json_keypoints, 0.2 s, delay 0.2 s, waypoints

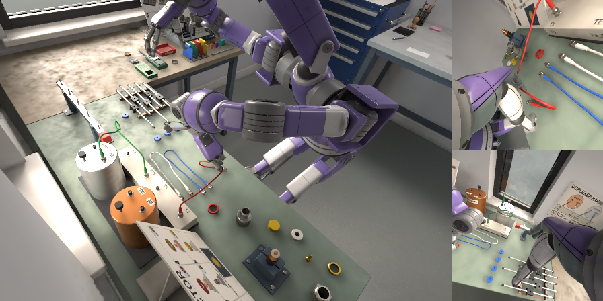R 471 -292 315, -2 14 -99, 99 14 0, 96, tips 15 -12 123, 21 106 124, 4 106 125, -13 107 122. L 425 6 46, -36 -6 -93, 11 -99 2, 37, tips 15 -10 116, 14 -79 118, 6 -44 75, -10 -40 66. Base. Camera 713 503 720, -38 -57 -73, -89 45 11
{"right": {"points": [473.2, -308.7, 433.8, 413.9, -300.3, 314.8, 528.7, -284.3, 315.1], "thumb": [15.0, -12.0, 123.1], "index": [21.1, 105.7, 124.2], "middle": [4.0, 106.2, 125.3], "ring": [-12.5, 106.7, 121.6]}, "left": {"points": [468.7, 13.5, 157.5, 428.3, -21.9, 46.5, 421.9, 34.7, 45.4], "thumb": [14.6, -9.7, 115.9], "index": [14.1, -79.2, 118.3], "middle": [6.1, -44.0, 74.6], "ring": [-9.8, -40.2, 65.8]}, "base": [0.0, 0.0, 0.000]}

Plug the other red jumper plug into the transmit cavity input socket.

{"right": {"points": [474.0, -307.1, 433.9, 414.2, -298.9, 315.1, 529.3, -284.0, 314.9], "thumb": [14.9, -11.9, 123.1]}, "left": {"points": [459.4, 17.3, 186.2, 441.0, -17.1, 68.5, 441.0, 45.3, 66.9], "thumb": [14.9, -7.1, 118.9], "index": [14.7, -86.8, 120.1], "middle": [5.8, -43.2, 73.8], "ring": [-9.9, -41.0, 64.9]}, "base": [-0.1, -0.1, 0.001]}
